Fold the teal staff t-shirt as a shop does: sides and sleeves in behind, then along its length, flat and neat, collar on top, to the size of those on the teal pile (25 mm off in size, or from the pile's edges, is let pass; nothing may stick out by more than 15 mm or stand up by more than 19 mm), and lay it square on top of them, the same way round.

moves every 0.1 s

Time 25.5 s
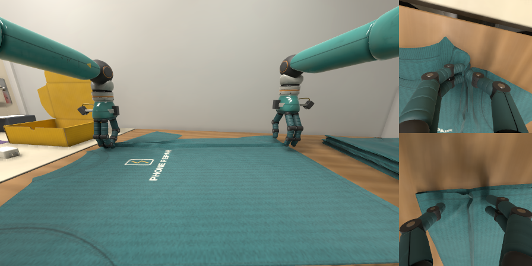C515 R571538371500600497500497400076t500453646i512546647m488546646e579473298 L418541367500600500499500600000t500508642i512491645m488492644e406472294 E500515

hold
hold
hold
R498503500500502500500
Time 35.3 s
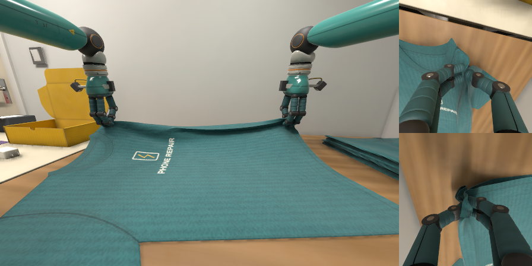C515 R572522368502599511494511401000t500495642i512508645m488508645e595465292 L419520368502599512499488599000t500508642i512491645m488492644e397461290 E500515

R504476497505500500500 L501476502503500500500
R504478497504500500500 L501478501504500500500
R503482497503500499500 L500482501
R501487498 L500487501502500499500
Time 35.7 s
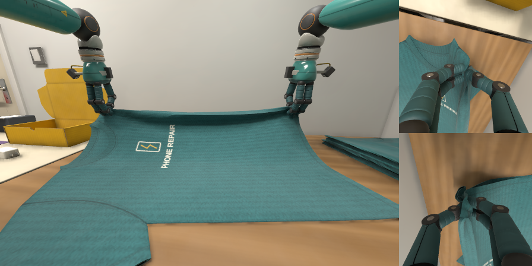C515 R574513367503599517494517402000t500495642i512508645m488508645e600460288 L420511369502599516499484599000t500508642i512491645m488492644e396457288 E500515

R501493499501500500500 L501494501
L500498500
hold
hold
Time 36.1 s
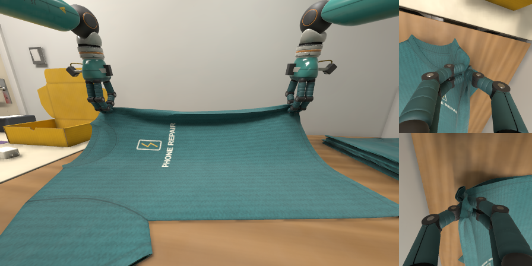C515 R574512367502598517494518402000t500495642i512508645m488508645e600460288 L420510369503599517499483599000t500508642i512491645m488492644e395456288 E500515

hold
hold
R500500500
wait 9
R500498500501501501500 L500498500501501502500
R500495500501502502500 L500495501502501503500
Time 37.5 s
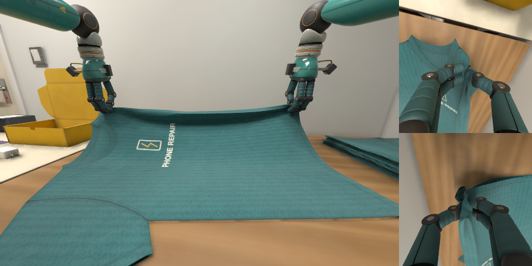C515 R573511367502598518493518402000t500495642i512508645m488508645e601459287 L420510369502598517500483598000t500508642i512491645m488492644e395456288 E500515

R501491499503501502500 L500490501503501502500
R501486499504501501500 L500486501504501500500
R501481498505501500500 L500481501506500500500
R500478498507500500500 L500478501507500500500
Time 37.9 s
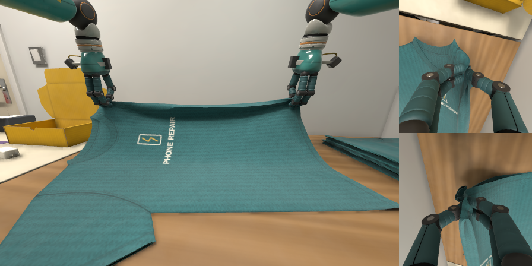C515 R574506367500597523491523403000t500495642i512508645m488508645e603457285 L420504369500597524501476597000t500508643i512491645m488492644e393454286 E500515

R501475498508501500500e511487489 L501475502508501500500
R501472498508501500500 L501472503508501499500m500517492e493485491
R501470498509501500500 L500470503509501499500e492485490
R501469498510501500500 L500468503510501500500
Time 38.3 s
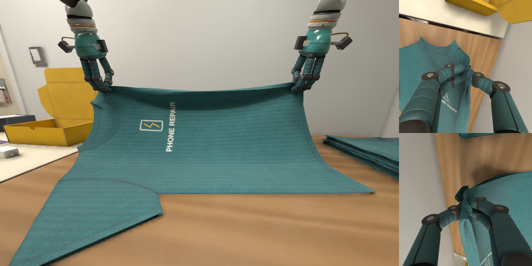C515 R574493367501593536490535407000t500495642i512508645m488508645e608452280 L420492371501593536502464593000t500508643i512492645m488492644e390448282 E500515

R501469498510501499500 L501470503510501500500t500478487
R501468499510501499500 L501468505510501499500
R501469500510501500500 L501469506510501499500
R501469500510501500500 L501470506510501500500
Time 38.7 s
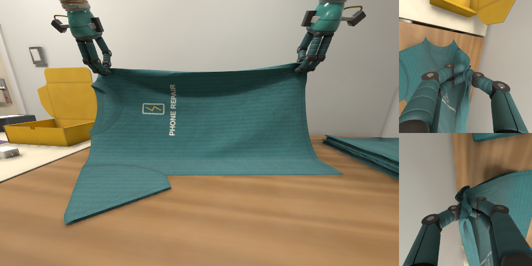C515 R574479367502587550489549414000t500495642i512508645m488508645e611448276 L421478373502587549503451587000t500508643i512492645m488492645e387444279 E500515

R501469501510501499500 L501469506511501500500
R502469502511501499500 L502469507511501499500
R502470502511501500500 L501470508510501499500
R502470503510501500500 L501470509510501499500
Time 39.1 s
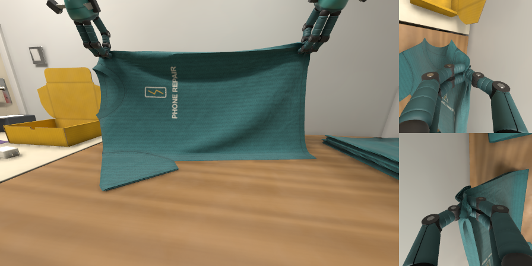C515 R575465368503578563489563423000t500495642i512508645m488508645e613445273 L421465376504578562504438578000t500508643i512492644m488492645e386441277 E500515

R502470504511501499500e502492494 L501469510511501499500
R501470505511501499500e501490494 L501470511511501500500
R502471505511501499500e501494496 L502471512511501500500
R502471506511501499500e500496498 L503471512512501499500
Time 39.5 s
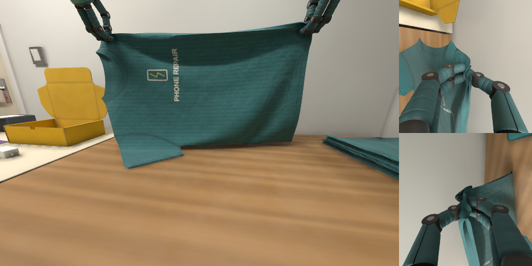C515 R576452370505567574488574434000t500495642i512508645m488508645e614442271 L422451382505567574505426567000t500508643i512492644m488492645e387439276 E500515

R502472507511502499500e499496499 L503472513511501499500
R502470508511502499500 L502471514511501499500
R502471508511501499500 L502471515512501499500
R503472509512501499500 L502472515512501499500
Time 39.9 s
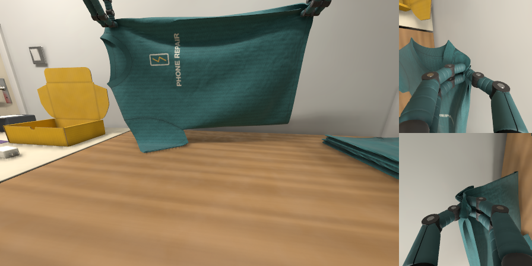C515 R576439374508554584488584447000t500495642i512508645m488508645e613440271 L423438388507553584505416553000t500508643i512492644m488492644e389438277 E500515

R503472509512501499500 L503472515511502499500
R502472509511501499500 L503473516511501499500e508495504
R502474509511501499500 L502475516511501499500m500517492
R502475509511501499500 L502475515511501499500
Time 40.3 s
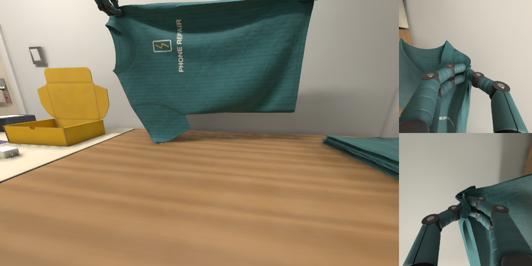C515 R577426378510539592489592462000t500495642i512508645m488508645e612439271 L424426395510539592504408539000t500508643i512492644m488492644e392436279 E500515

R502477509510502499500 L502477514510501498500i500517492
R502478508509502499500 L503478514510501498500
R502480508509501499500 L502480513509501499500
R502481507508501499500 L502482511508501499500
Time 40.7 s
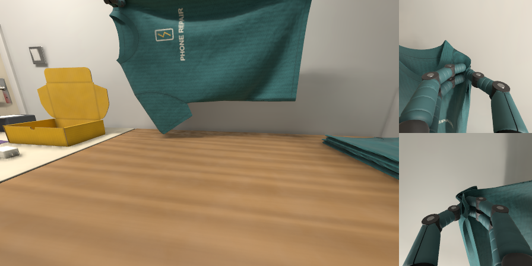C515 R578417382512525596490596476000t500495642i512508645m488508645e610438273 L425416401512526596503403525000t500508643i512493644m488492644e397436282 E500515

R502484506507501499500 L501484510507501499500
R501486505506501499500 L501486509506501500500
R501489504505500499500 L501489507505500499500
R501491503504500500500 L502491506504500499500
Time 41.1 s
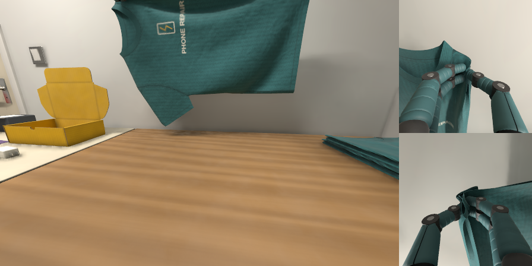C515 R579410384513517598491598484000t500495642i512508645m488508645e609438274 L426410405513517598502401517000t500508643i512493644m488492644e400436284 E500515

R501495502503500500500 L500494504503500500500
R500497502 L500496502502500500500
hold
R500499500
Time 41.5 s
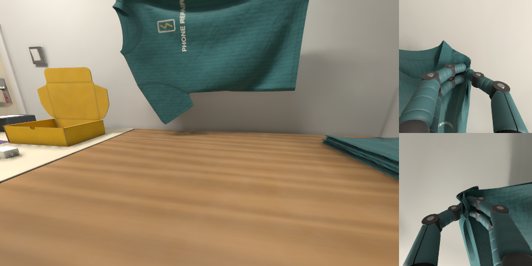C515 R579409385513514598491599487000t500495642i512508645m488508645e608438275 L426408406514514598502401514000t500508643i512493644m488492644e402436285 E500515

hold
hold
hold
hold
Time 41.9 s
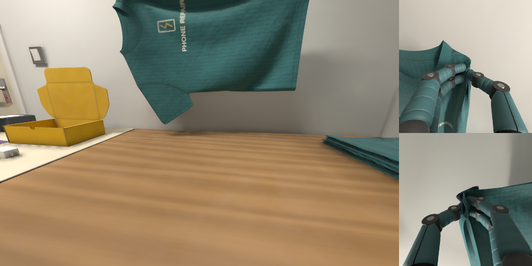C515 R579408385513514598491599487000t500495642i512508645m488508645e608438275 L426408406514514598502401514000t500508643i512493644m488492644e401436285 E500515

R501500499
hold
hold
hold
hold
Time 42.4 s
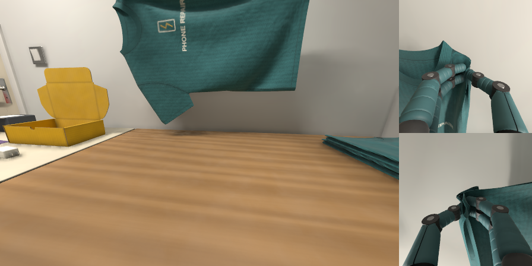C515 R579408385513514598491599487000t500495642i512508645m488508645e609438275 L426408406514514598502401514000t500508643i512493644m488492644e401436285 E500515

hold
hold
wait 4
R499499500e498508506
Re496514511
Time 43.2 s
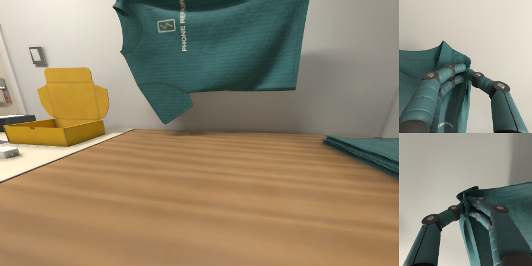C515 R579408385513514598491599487000t500495642i512508645m488508645e608439276 L426408406514514598502401514000t500508643i512493644m488492644e401436285 E500515

Re496515511
R501500500e496515510
R501499499e495516511
Re495515511
